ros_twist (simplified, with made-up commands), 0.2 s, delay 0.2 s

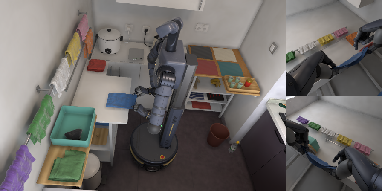R 266 -69 13, 84 41 -35, 32 16 94, 11, tips 15 28 124, 15 65 125, 6 44 74, -10 41 66, -21 40 59. L 267 65 3, 82 -37 -43, -40 18 -90, 0, tips 15 -39 125, 17 -52 126, 6 -45 63, -10 -43 56, -22 -41 51. Base. Camera 257 1202 1370, -4 -69 -73, -99 -4 9

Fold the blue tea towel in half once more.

right_twist: {linear: {x: 0.004, y: -0.001, z: -0.003}, angular: {x: -0.02, y: 0.07, z: 0.00}}
right_gripper: {position: 0.009}
right_thumb: {thumb_x: -0.002, thumb_y: -0.020, thumb_z: 0.005}
right_index: {index_x: -0.001, index_y: 0.014, index_z: 0.004}
right_middle: {middle_x: 0.000, middle_y: 0.000, middle_z: 0.000}
right_ring: {ring_x: 0.000, ring_y: 0.000, ring_z: 0.000}
right_little: {little_x: -0.002, little_y: -0.002, little_z: 0.005}
left_twist: {linear: {x: 0.000, y: 0.000, z: 0.000}, angular: {x: 0.00, y: 0.00, z: 0.00}}
left_gripper: {position: 0.000}
left_thumb: {thumb_x: 0.000, thumb_y: 0.000, thumb_z: 0.000}
left_index: {index_x: 0.000, index_y: 0.000, index_z: 0.000}
left_middle: {middle_x: 0.000, middle_y: 0.000, middle_z: 0.000}
left_ring: {ring_x: 0.000, ring_y: 0.000, ring_z: 0.000}
left_little: {little_x: 0.000, little_y: 0.000, little_z: 0.000}
cmd_vel: {linear: {x: 0.000, y: 0.000}, angular: {z: 0.00}}
